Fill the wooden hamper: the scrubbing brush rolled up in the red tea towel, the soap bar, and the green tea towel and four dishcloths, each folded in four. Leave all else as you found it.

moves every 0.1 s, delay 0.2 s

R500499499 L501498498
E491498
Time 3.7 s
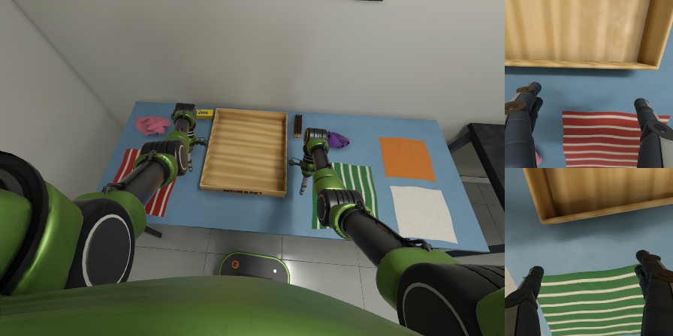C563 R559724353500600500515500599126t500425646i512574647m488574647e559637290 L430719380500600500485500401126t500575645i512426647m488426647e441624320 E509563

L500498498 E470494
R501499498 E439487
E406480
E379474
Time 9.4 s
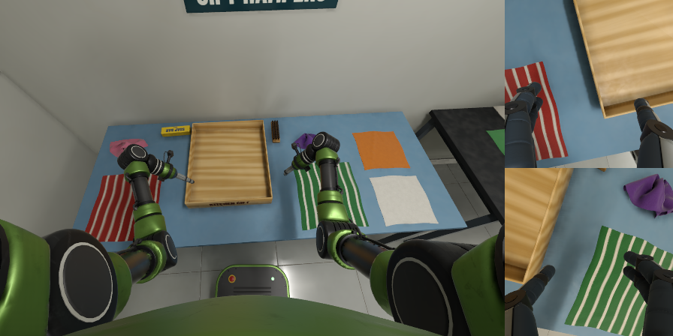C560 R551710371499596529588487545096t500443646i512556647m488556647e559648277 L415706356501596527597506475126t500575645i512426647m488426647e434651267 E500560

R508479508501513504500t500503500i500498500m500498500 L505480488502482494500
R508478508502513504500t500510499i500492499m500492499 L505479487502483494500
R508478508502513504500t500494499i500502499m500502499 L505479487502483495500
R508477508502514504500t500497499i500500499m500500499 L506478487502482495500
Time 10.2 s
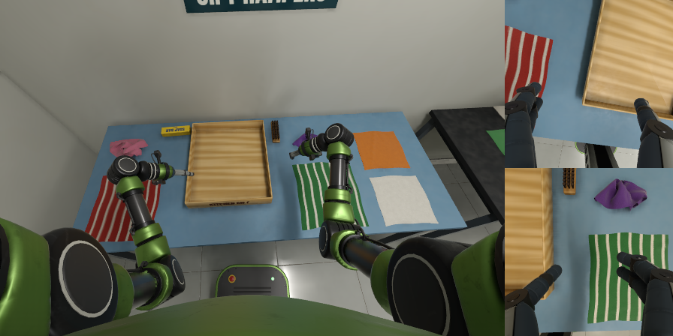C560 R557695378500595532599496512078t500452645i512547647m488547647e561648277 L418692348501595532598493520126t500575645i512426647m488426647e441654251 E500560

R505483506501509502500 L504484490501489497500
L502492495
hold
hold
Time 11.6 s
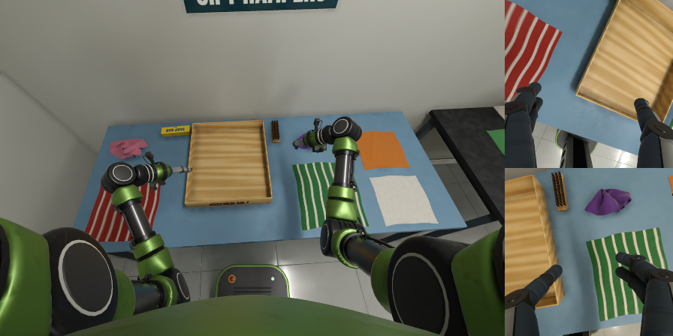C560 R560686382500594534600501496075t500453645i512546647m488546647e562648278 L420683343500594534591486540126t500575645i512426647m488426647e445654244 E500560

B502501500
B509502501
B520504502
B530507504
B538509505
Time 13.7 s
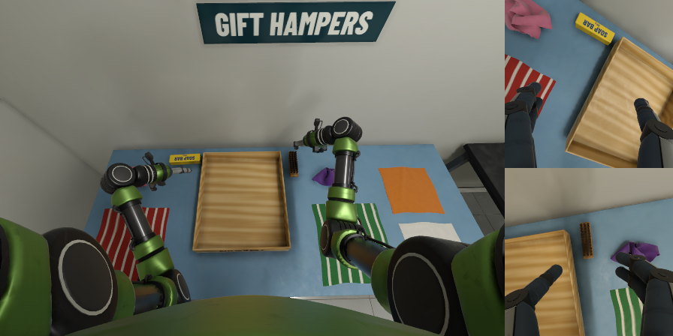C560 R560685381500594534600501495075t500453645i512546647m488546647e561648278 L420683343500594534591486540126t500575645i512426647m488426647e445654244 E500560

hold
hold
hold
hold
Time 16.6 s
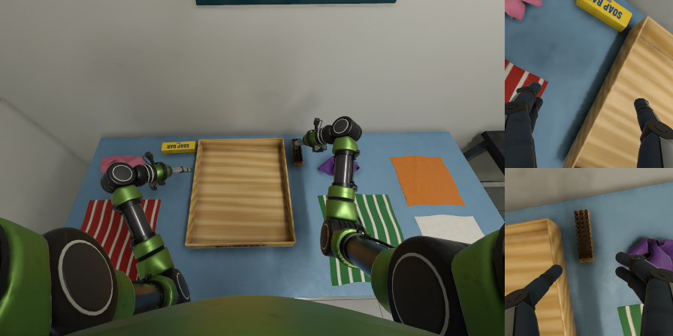C560 R560686382500594534600501496075t500453645i512546647m488546647e562648278 L420683343500594534591486540126t500575645i512426647m488426647e445654244 E500560

R496520514499499501500t500511500i500491500m500491500
R496519514t500500501i500499500m500499500
R496519513499499501500t500499500i500499500m500499500
R496518511
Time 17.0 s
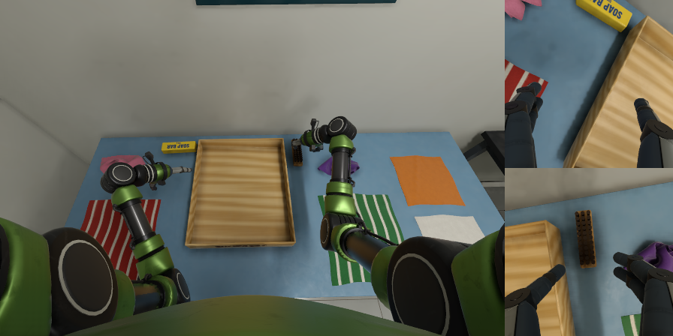C560 R558692386500594533600501496065t500459645i512541647m488541647e562646282 L420683343500594534591486540126t500575645i512426647m488426647e445654244 E500560

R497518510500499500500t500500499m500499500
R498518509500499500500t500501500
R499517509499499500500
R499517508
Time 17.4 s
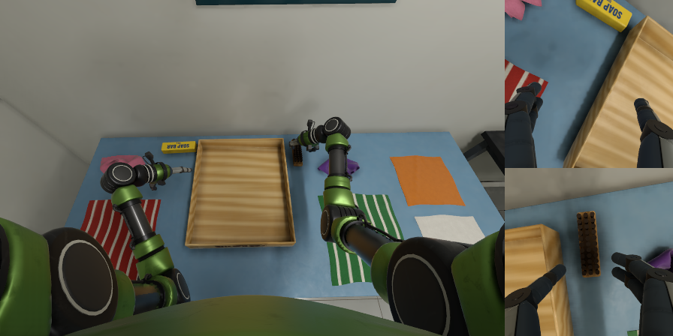C560 R557699391499595532600502497064t500459645i512540647m488540647e562644287 L420683343500594534591486540126t500575645i512426647m488426647e445654244 E500560

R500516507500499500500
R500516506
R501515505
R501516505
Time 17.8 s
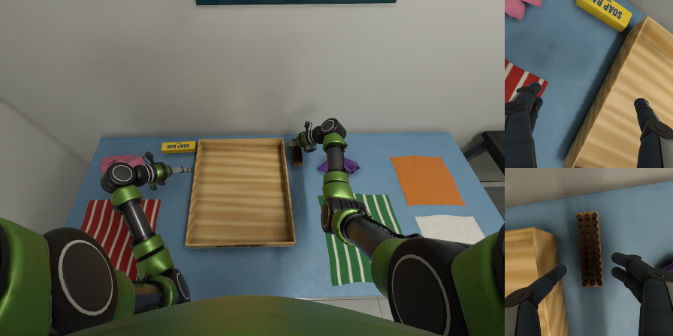C560 R556706394498595531600502499063t500459646i512540647m488540647e563641292 L420683343500594534591486540126t500575645i512426647m488426647e445654244 E500560

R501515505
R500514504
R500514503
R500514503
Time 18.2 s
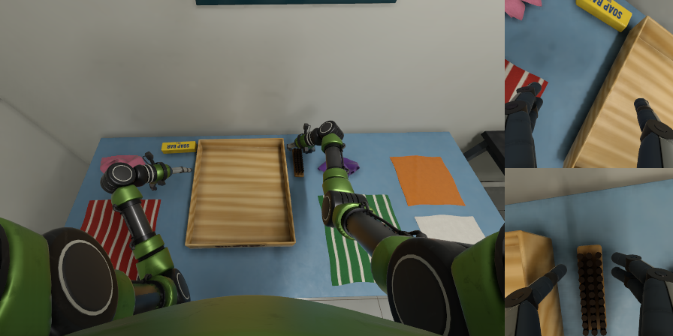C560 R557712397498595531600502499063t500459646i512540647m488540647e563638296 L420683343500594534591486540126t500575645i512426647m488426647e445654244 E500560

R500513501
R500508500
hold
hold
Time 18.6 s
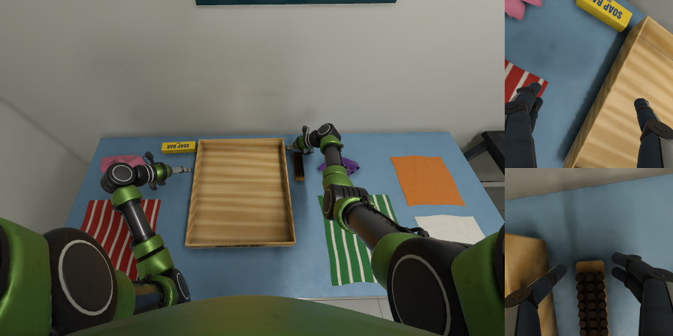C560 R557717398498595531600502499063t500459646i512540647m488540647e564636300 L420683343500594534591486540126t500575645i512426647m488426647e445654244 E500560

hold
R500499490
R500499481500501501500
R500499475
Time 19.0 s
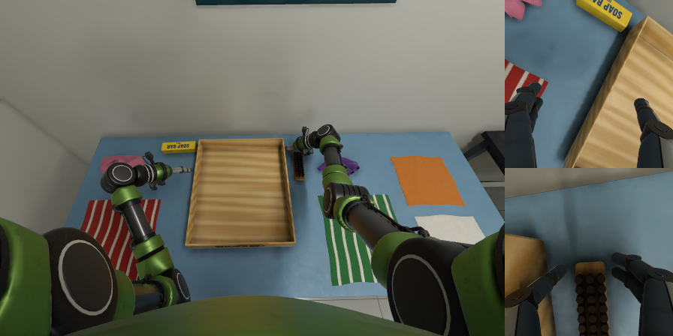C560 R557718398498595531600502499063t500459646i512540647m488540647e564636300 L420683343500594534591486540126t500575645i512426647m488426647e445654244 E500560

R499498474
R499499474
R499500474
R499500475500501500500
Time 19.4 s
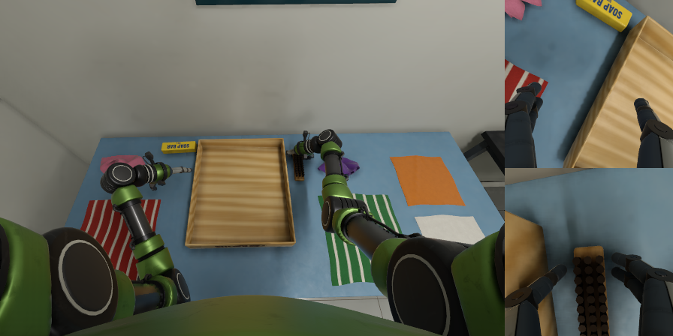C560 R557718391498595531600503498063t500459646i512540647m488540647e563642291 L420683343500594534591486540126t500575645i512426647m488426647e445654244 E500560

R499499476
R499499483
hold
hold
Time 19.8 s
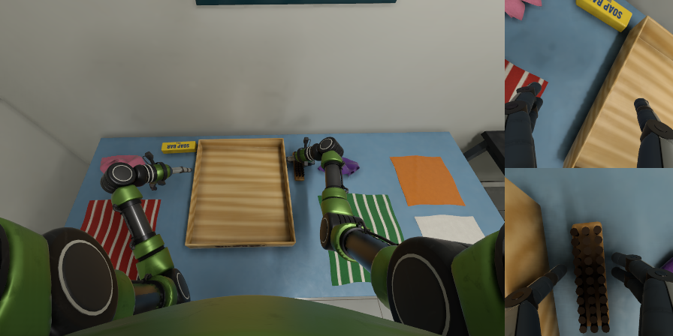C560 R556718382498595531600503497063t500459646i512540647m488540647e561647281 L420683343500594534591486540126t500575645i512426647m488426647e445654244 E500560

hold
hold
hold
hold
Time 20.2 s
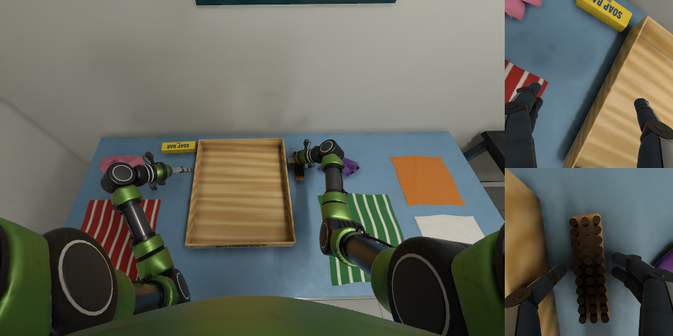C560 R556718380498595531600503497063t500460646i512540647m488540647e561648279 L420683343500594534591486540126t500575645i512426647m488426647e445654244 E500560

R499499500t500499500
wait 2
Rt500505500i500495500m500495500
hold
Rt500505500i500495500m500495500
Rt500505500i500495500m500495500
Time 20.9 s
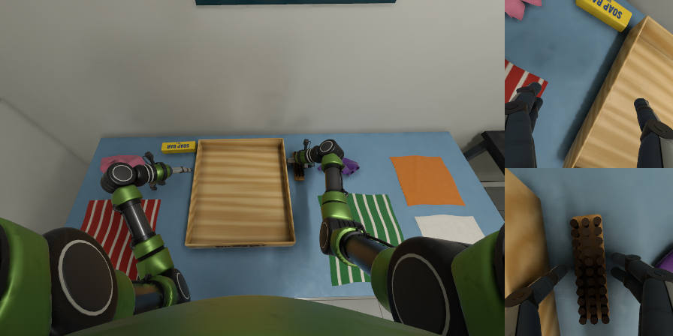C560 R556718380498595531600503498059t500462646i512538647m488537647e561647279 L420683343500594534591486540126t500575645i512426647m488426647e445654244 E500560

Rt500505500i500495500m500495500
Rt500505500i500495500m500495500
Rt500505500i500495500m500495500
Rt500506500i500495500m500495500
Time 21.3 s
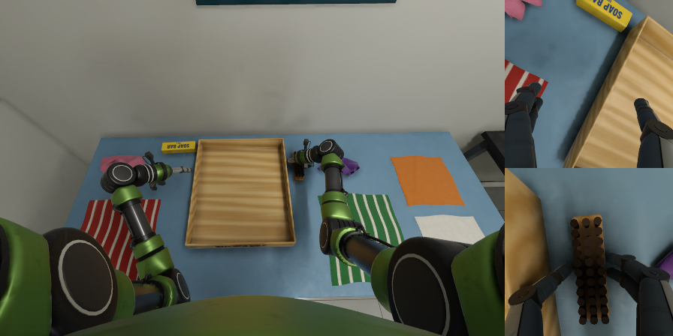C560 R556718380498595531600503497047t500468646i512532647m488532647e561647279 L420683343500594534591486540126t500575645i512426647m488426647e445654244 E500560

R500500499t500506500i500495500m500495500
Rt500500499i500495500m500499500
Ri500495500
Rt500508498i500496499m500494499
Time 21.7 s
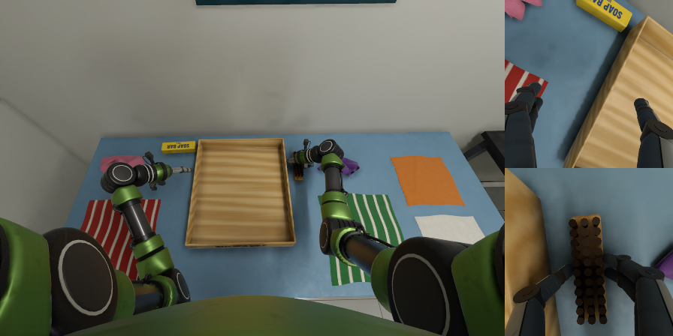C560 R556718380498595531600503497039t500472646i512527647m488529647e561647279 L420683343500594534591486540126t500575645i512426647m488426647e445654244 E500560

Rt500516496i500493498m500489497
Rt500521494i500489496m500486496
Rt500519494i500488496m500485496
Ri500487496
hold
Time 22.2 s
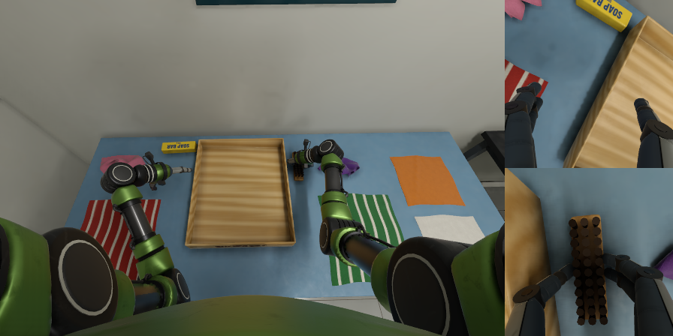C560 R556718380498595531600503497036t500474645i512526646m488529647e561647279 L420683343500594534591486540126t500575645i512426647m488426647e445654244 E500560

hold
R501489499 L503499495499499500500t500497501i500502501m500502501
R501480499 L505500491498499499500t500488504i500509503m500509503
R501473498 L506500488498498499500t500495500i500505500m500505500
R500473497 L506500487498498499500
R501474497 L507500486497498499500t500501497i500500498m500500498
R501477498 L507501486497498499500t500498499i500502499m500502499
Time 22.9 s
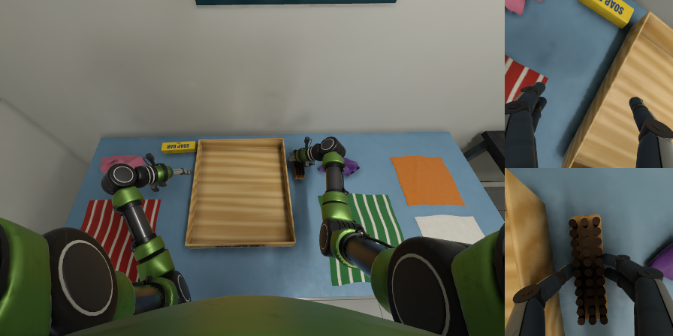C560 R556713380498595531600503497036t500474645i512526646m488529647e561648278 L421683341500595532590486541118t500567648i512432648m488432648e446654242 E500560

R501482498 L507501486497498499500t500496500i500504500m500504500
R501486497 L507502486497498499500t500495500i500505500m500505500
R501490496499499501500 L507502486497498499500t500495500i500504500m500504500
R501492495499498502500 L507502486498498499500t500496500i500504500m500504500
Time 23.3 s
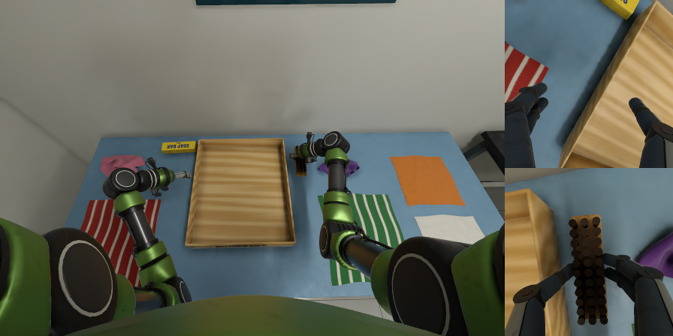C560 R556704380498595531600503497036t500474645i512526646m488529647e561648277 L424684336500596529589486544115t500567646i512434647m488434647e448654239 E500560

R502493494498497502500 L507502485498498499500t500495500i500504500m500504500
R502494492498497502500 L507502485497498499500t500495500i500504500m500504500
R502494490498496502500 L507502484497498499500t500495500i500504500m500504500
R501495488498496502500 L508502485498497499500t500495500i500504500m500504500
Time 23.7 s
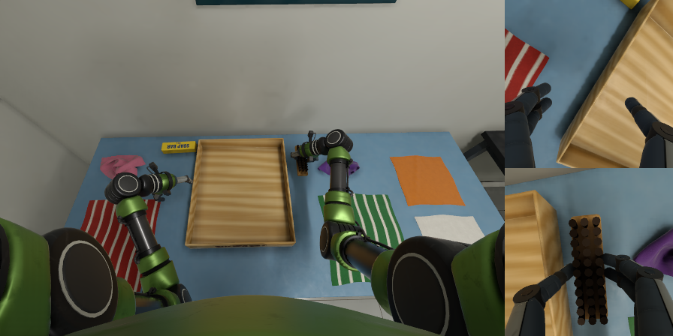C560 R557702378496595530600505499036t500474645i512526646m488529647e561648276 L427685332501597526587487547104t500561646i512440647m488440647e450653235 E500560

R502495486498497502500 L508502484498497499500t500495500i500504500m500504500
R502495484498497502500 L508503484498497500500t500495500i500508500m500508500
R502496483498497502500 L508503483498498500500t500495500i500505500m500505500
R502496482499497502500 L508504483498498500500t500495500i500505500m500505500
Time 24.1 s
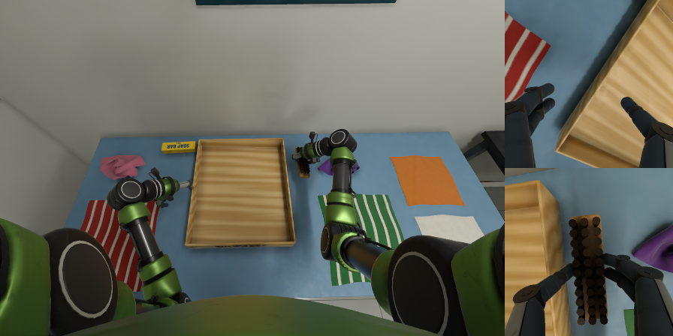C560 R557700374492596527600507504036t500474645i512526646m488529647e562649275 L429686326501597523586487550093t500554646i512444647m488444647e453653230 E500560

R502497480498497502500 L508504483498498499500t500495500i500505500m500505500
R502496478498496502500 L508504483498497499500t500495500
R502497477498496502500 L508505482498497499500t500495500i500505500m500505500
R502497475498497502500 L507504485t500495500i500505500m500505500
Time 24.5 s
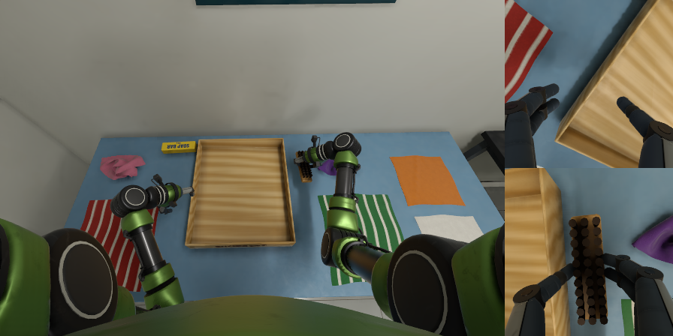C560 R558699368489596525599510507036t500474645i512526646m488529647e562650271 L432687320501598520584489553080t500548646i512451647m488451647e455651224 E500560

R502498474498497502500 L504502490499499500500t500495500i500505500m500505500
R503498475498497502500 Lt500496500i500505500m500505500
R502498483 Lt500497500i500503500m500503500
Lt500488498i500509499m500509499
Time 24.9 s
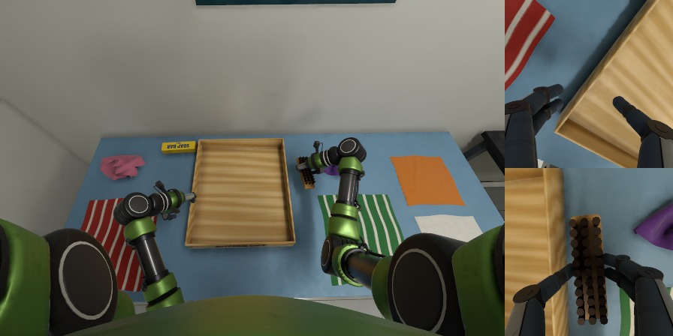C560 R559698359485596522599513511036t500474645i512526646m488529647e561652266 L435689315501598518583489555068t500542646i512457647m488457647e458650219 E500560

Rt500517495 Lt500499500i500502500m500502500
hold
hold
R500498498
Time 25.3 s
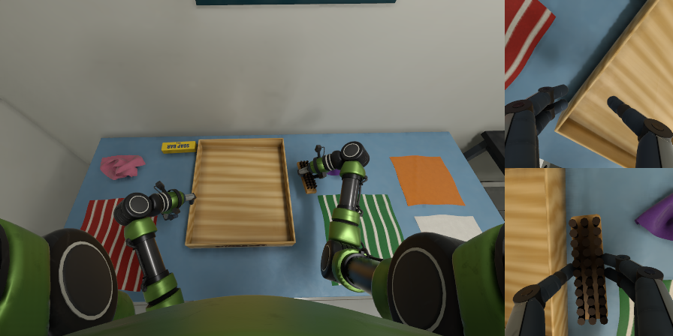C560 R559698355484596521598514513036t500474645i512526646m488529647e561652264 L435689315501598518583489555054t500535645i512463646m488463646e458650219 E500560

R500494498e500495500 L500495499t500501500e500495500
R500486499e500487500 L500487499e500487500
R500478499e500479501 L500478499e500479500
R499471499e500475501 L500471499e500476501
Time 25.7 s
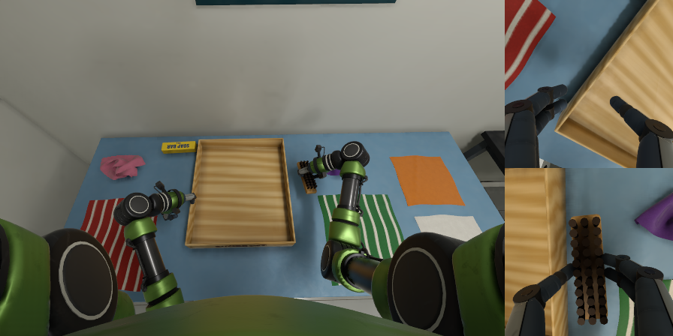C560 R559698355484596520598514513036t500474645i512526646m488529647e561652263 L435689315501598518583489555060t500539646i512462647m488462647e458650219 E500560

R499469499e500475501 L500469499e499475501
R500470499e500475501 L499471499e500476501
R500473499e500475501 L499474499e500476500
R500475499e500475500 L499475499e500475500
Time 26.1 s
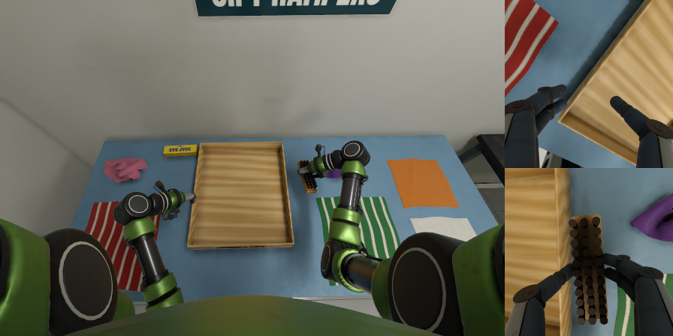C560 R559696355484596520598514513036t500474645i512526646m488529647e561652264 L435687315501598518583489555061t500539646i512462647m488462647e458650219 E500560

R500475499e500475500 L500476499e500475500
R500479499e500475500 L500479499e500475499
R500486499e500480500 L500487499e500480499
hold
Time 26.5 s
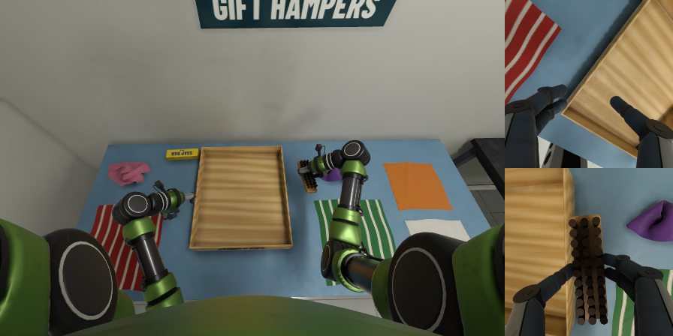C560 R559696355484596520598514513036t500474645i512526646m488529647e561652264 L435687315501598518583489555061t500539646i512462647m488462647e458650219 E500560

hold
hold
hold
hold
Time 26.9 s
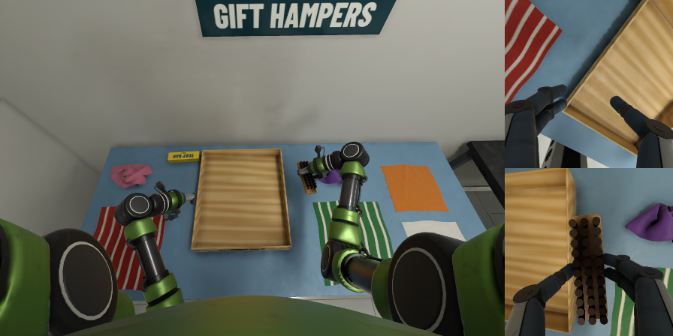C560 R559698355484597520598514513036t500474645i512526646m488529647e561652264 L435689315501598518583489555061t500539646i512462647m488462647e458650219 E500560

B499502500
B498507500
L499499498 B495515500
B493522500
B490529500
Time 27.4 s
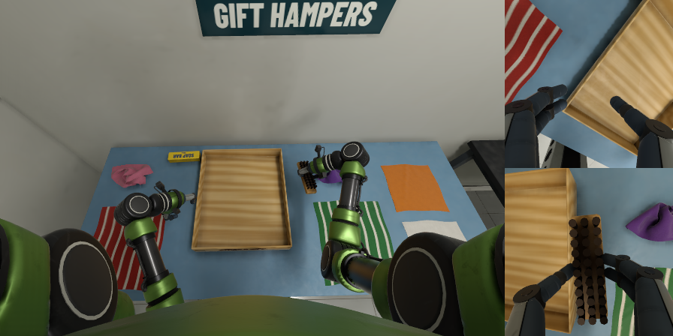C560 R559698355483596520598514513036t500474645i512526646m488529647e560652263 L434689315500598518583490555061t500539646i512462647m488462647e457650219 E500560

B488535500
B486542501
B484547501
B482552500
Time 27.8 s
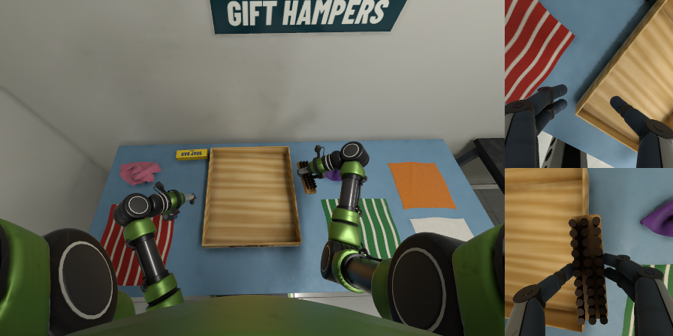C560 R558698355483596520598514513036t500474645i512526646m488529647e560652263 L434689315501598518583489555061t500539646i512462647m488462647e457650219 E500560

B481556500
B480560500
B479563501
B478565501
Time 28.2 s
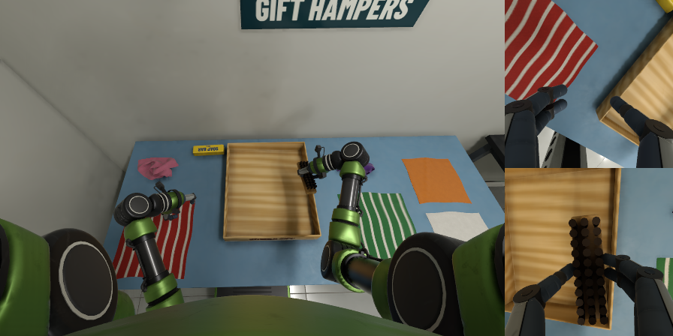C560 R559698355483596520598514513036t500474645i512526646m488529647e560652263 L434689315501598518583489555061t500539646i512462647m488462647e457650219 E500560

B478566500
B477567500
B477566501
B478565501
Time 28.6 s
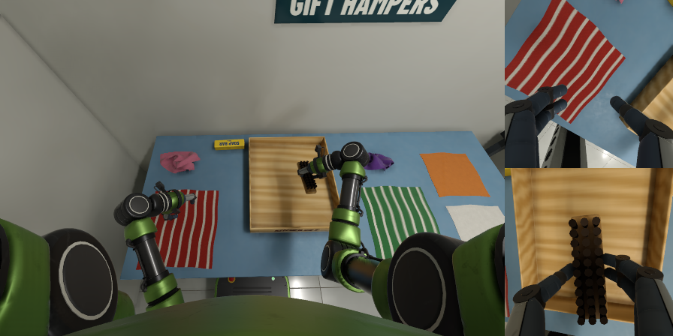C560 R559698355484596520598514513036t500474645i512526646m488529647e561652263 L435689315501598518583489555061t500539646i512462647m488462647e458650219 E500560

B479564500
B480561500
B481557500
B482554500
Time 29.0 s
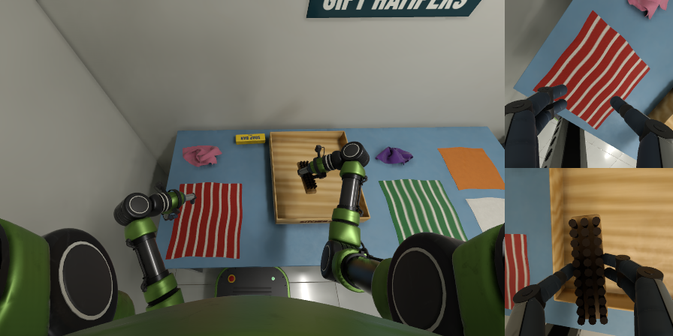C560 R559698355484596521598514513036t500474645i512526646m488529647e561652264 L435689315501598518583489555061t500539646i512462647m488462647e458650219 E500560

B483549500
B485543501
Rt500516496i500486496m500484495 B487537501
B490531500
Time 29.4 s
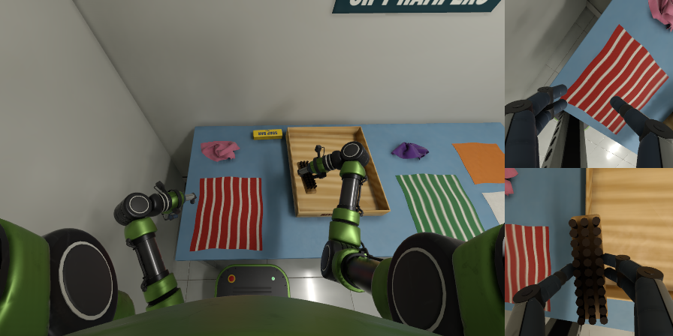C560 R560698355484597520598514513036t500474645i512526646m488529647e562652264 L435689315501598518583489555061t500539646i512462647m488462647e459650219 E500560

B492525500
B494518500
B496510500
hold
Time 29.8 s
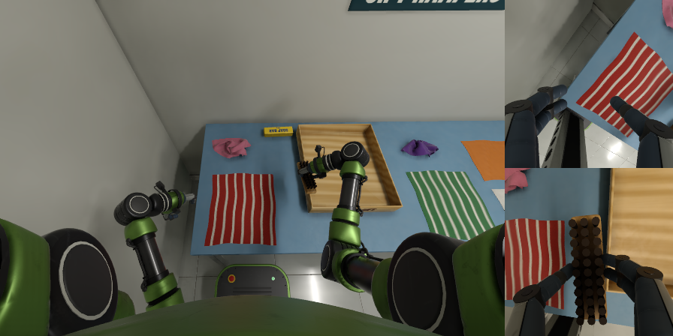C560 R560698356484597521598514513036t500473645i512525646m488528646e562652264 L435689315501598518583489555061t500539646i512462647m488462647e459650220 E500560

hold
hold
hold
hold
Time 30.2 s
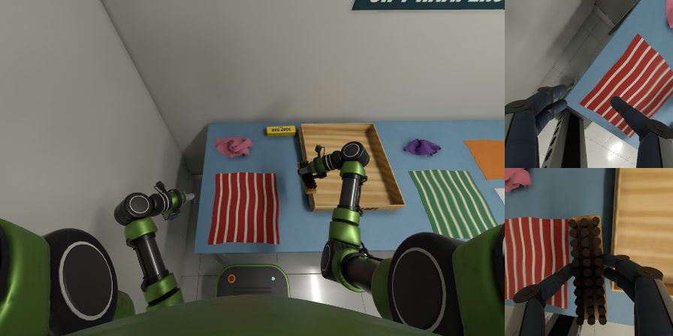C560 R560698355484597521598514513036t500473646i512525646m488528646e562652264 L435689315501598518583489555061t500539646i512462647m488462647e458650219 E500560

hold
R486506493501496499500 L502506500499500500500t500495500i500505500m500505500
R475513488502491499500 L506513502
R467518484503488499500 L509517504498500500500t500495500i500505500m500505500
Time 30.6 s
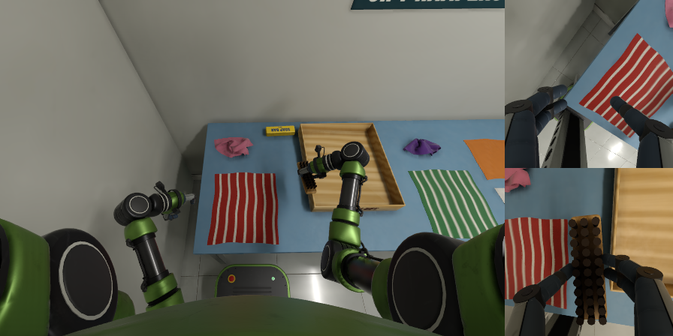C560 R559698355484596520598514513036t500473646i512525646m488528646e561652263 L435689315501598518583489555061t500539646i512462647m488462647e458650219 E500560

R466519483503487499500 L509518504498499500500t500496500
R467518483503487499500 L509517503498499500500t500486497i500511498m500511498
R467518484503487499500 L508517501498500500500t500497499i500503499m500503499
R468517485503488499500 L508516501498500500500t500493499i500507499m500507499
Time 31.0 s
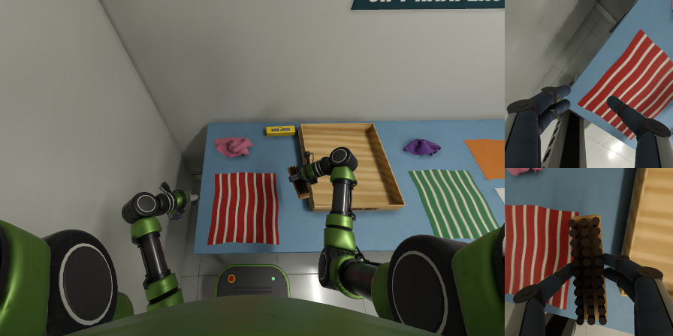C560 R549704351482596521596512526036t500473646i512525646m488528646e558653259 L437694317500599516582491556050t500534646i512466647m488466647e456650219 E500560

R468517485503488499500 L508517501497500500500t500504501i500498501m500498501
R470516486503487498500 L509516501
R471515486503487499500 L508516500498499500500t500504501i500498501m500498501
R472514487503487499500 L508515500498499500500
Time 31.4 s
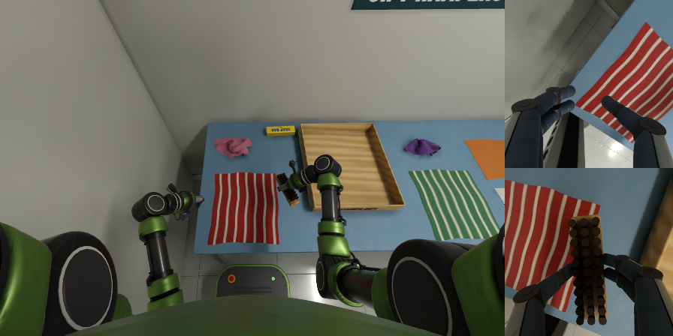C560 R537710345481596522591509541036t500473646i512525646m488528646e556654255 L441701317500599512582493557036t500527644i512473646m488473646e454650219 E500560

R472514487503487499500 L507514500498499500500t500500501
R473513488503487499500 L507513500498500499500i500501500m500501500
R474512489502487499500 L507513499498500499500t500499500
R475511490502486499500 L507513499497500500500
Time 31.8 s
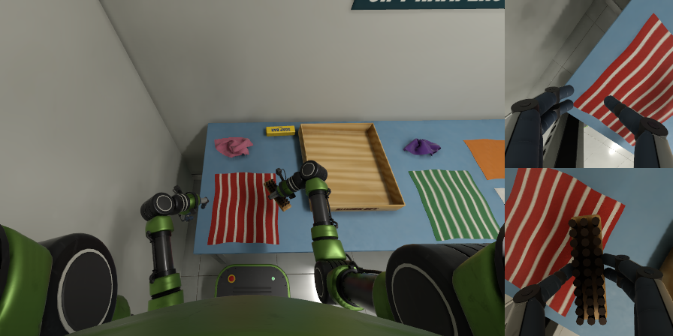C560 R527716341479595522583505556036t500473646i512525646m488528646e555654253 L444707318500600509582495558042t500530645i512471647m488471647e452650219 E500560

R475511491501484500500 L507513499
R475510491500482500500 L506512498498499500500
R475510491500481500500 L506511498499498500500t500499500i500501500m500501500
R476509490500481500500 L505511497499498500500
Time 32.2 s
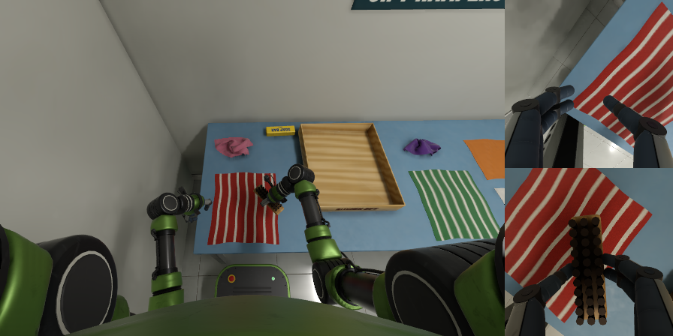C560 R517721337477595520572503570036t500473646i512525646m488528646e554654254 L446712318500600506582496558041t500529646i512471647m488471647e451651220 E500560

R476508491500481501500 L506511496499498500500
R476508491500481501500 L506511494
R477508492500481500500 L506511493500498500500
R479508492500481500500 L505511492500498500500
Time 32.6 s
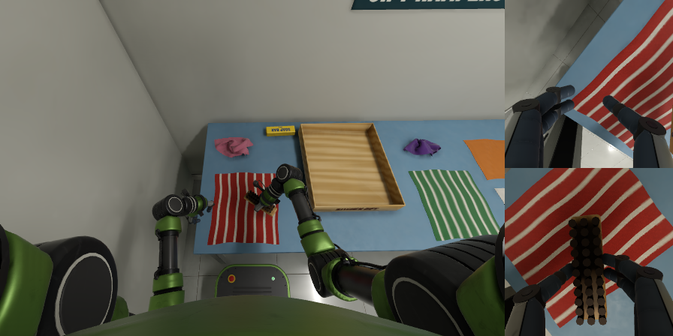C560 R508725334472595514553503585036t500473646i512525646m488528646e552653259 L448716317500600504580498560039t500529646i512472647m488472647e450651220 E500560

R480507493500481500500 L505510492500498500500
R482508494500481500500 L505510491499498500500
R484508494499482500500 L505509490499498500500t500499500i500501500m500501500
R487508495499482500500 L505509489499498500500
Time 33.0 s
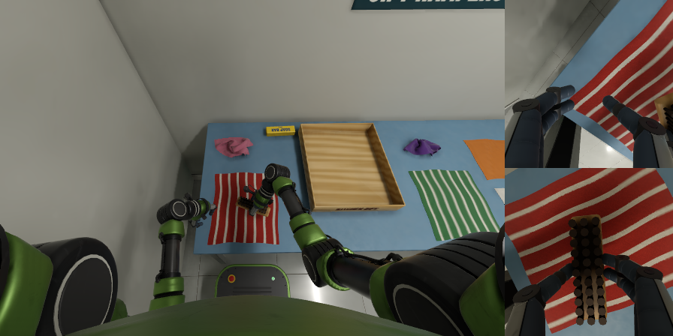C560 R500728331470595507531503595036t500473646i512525646m488528646e549652265 L450720315500600504579498562039t500528646i512472647m488472647e450650218 E500560

R490508496500482500500 L504509488
R492508497500487500500 L504509487500498500500
R494509497500493500500 L504508486500498499500
R495509498500497500500 L504508486499498500500
